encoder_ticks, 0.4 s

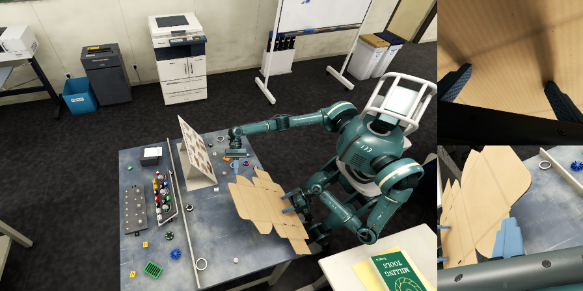R joints 75 18 -46 37 97 -77 113, 679 -121 1008, 20 76 -61, 97 -25 1, 0. L joints 19 21 -65 112 -17 -74 33, 425 26 785, 75 -12 -65, 44 82 36, 110. Torso joints 387. Base. Camera 985 564 2009, -20 -65 -73, -96 28 1
2898,2257,1522,2469,3156,1167,3329,0,2260,2292,1312,3326,1858,1201,2428,110,387,0,0,2048

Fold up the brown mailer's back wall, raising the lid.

3014,2071,1528,2133,3140,1189,3207,0,2230,2298,1262,3277,1648,1267,2537,110,386,0,0,2048
